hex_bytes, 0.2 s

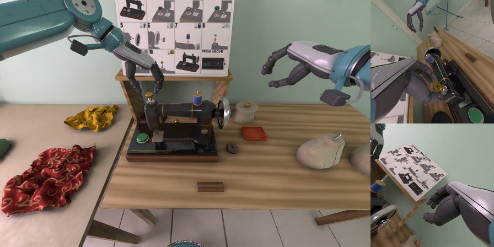R 236 173 349, -18 81 55, -25 -58 78, 22, tips 15 28 124, 23 65 126, 7 65 125. L -124 233 383, -1 100 0, -99 -1 -12, 38, tips 15 -21 124, 24 -74 125, 6 -74 125. Base. Head 0 46. Camera 541, 0 72 70, 100 0 0

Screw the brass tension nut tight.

800800800800800800C5B80080080080080080080080080080A85F71985E7D2754996800800800800800800800800800800800800800800
